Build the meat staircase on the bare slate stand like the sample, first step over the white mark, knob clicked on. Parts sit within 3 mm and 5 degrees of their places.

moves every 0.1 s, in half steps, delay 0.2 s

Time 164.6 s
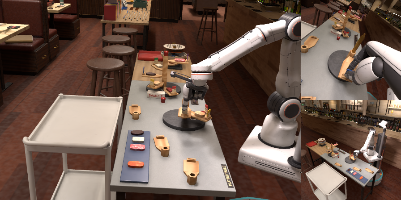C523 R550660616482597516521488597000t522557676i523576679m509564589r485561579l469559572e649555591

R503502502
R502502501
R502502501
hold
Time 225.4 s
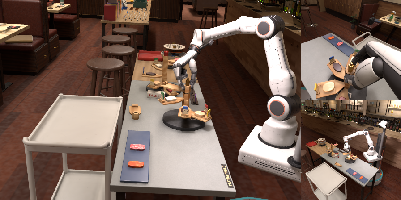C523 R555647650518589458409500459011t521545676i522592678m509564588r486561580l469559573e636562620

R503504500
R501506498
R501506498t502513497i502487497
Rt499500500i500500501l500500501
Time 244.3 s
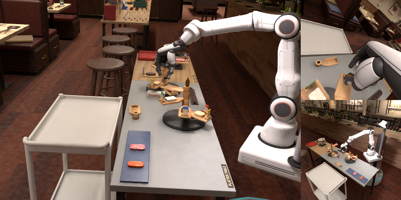C523 R524636662495600503427495568020t521537677i522596678m509562606r486557594l470555585e647555599

R468520402500520497500
R470524403498520499500
R473528406498520499500
R475534407497520498500
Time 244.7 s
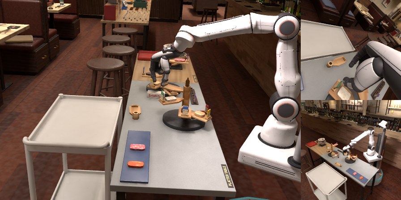C523 R517639641496600503438495578023t521535676i522598678m509562606r486557594l470555585e644556596

R475536407497520498500
R476536405497522498500
R479538405498522499500
R480540406498522499500
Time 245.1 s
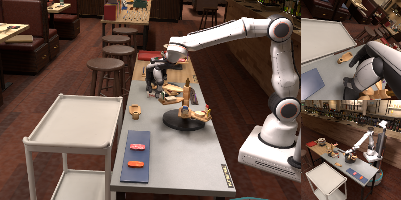C523 R511647620498600503451496587023t521535676i522598678m509562606r486557594l470555585e634558593

R483540410497520498500
R484542408496520499500
R484542408497520500500
R485540406498518499500
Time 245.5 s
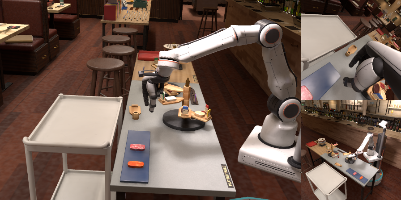C523 R506656599499600502467497594023t521535676i522598678m509562606r486557594l470555585e622563587

R484540408497516498500
R484540408496516499500
R485540406497516500500
R486538405498514499500
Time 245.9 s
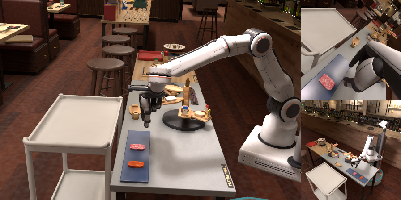C523 R502665579499600502481498598023t521535676i522598678m509562606r486557594l470555585e610570578

R486538405498514499500
R484536408497512500500
R484534408497510500500
R485532414497508500500
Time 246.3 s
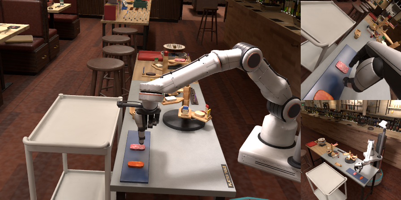C523 R499674557500600502493498600023t521535676i522598678m509562606r486557594l470555585e599583567

R486530422497506500500
R490524444497504500500
R495514469
R498504489
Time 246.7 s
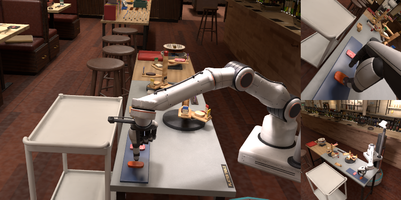C523 R495682538500600501500499600023t521535676i522598678m509562606r486557594l470555585e590602554

hold
hold
hold
hold
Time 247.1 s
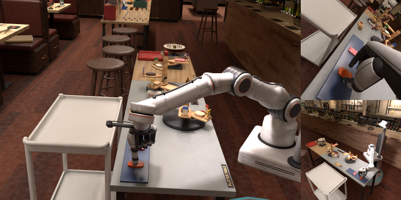C523 R495683536500600500500500600023t521535676i522598678m509562606r486557594l470555585e589604554

hold
R500496503
hold
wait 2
R502518501500502500500
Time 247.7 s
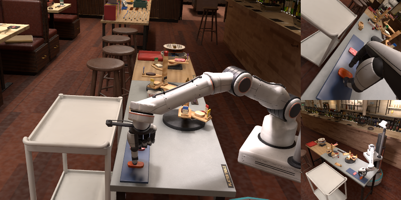C523 R494682537500600500499500600023t521535676i522598678m509562606r486557594l470555585e589604554

R500538500501506498500
R500538500
R503520500
R504504501
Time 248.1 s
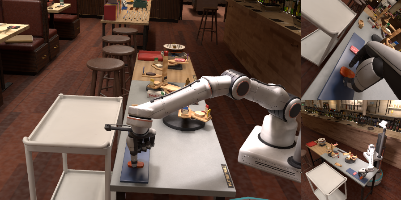C523 R494688536501600501502499600023t521535676i522598678m509562606r486557594l470555585e588607553

hold
R502498501
hold
hold
R502500501
R502502501
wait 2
